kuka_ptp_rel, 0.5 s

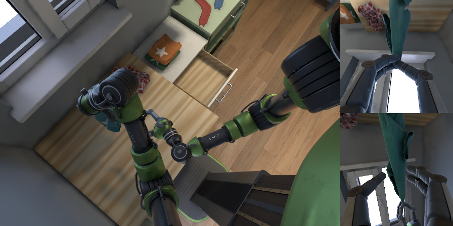R joints -61 -17 97 -82 -83 2, 433 1 1061, 93 30 -21, -30 95 0, 45, tips 0 -32 146, 12 30 147, -12 30 147. L joints -32 15 121 -54 -111 -85, 556 57 1261, 57 -10 -82, 14 99 -3, 0, tips 0 2 140, 12 -2 143, -12 -9 145. Torso joints 835. Base. Camera 210 106 1918, 15 -24 -96, -79 -61 3

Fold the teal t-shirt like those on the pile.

R: PTP_REL {A1 -0.02, A2 -1.21, A3 5.05, A4 0.15, A5 -0.57, A6 -3.64}
R: GRIP(44.8)
L: PTP_REL {A1 -0.02, A2 3.83, A3 5.15, A4 -1.77, A5 -0.34, A6 -2.47}
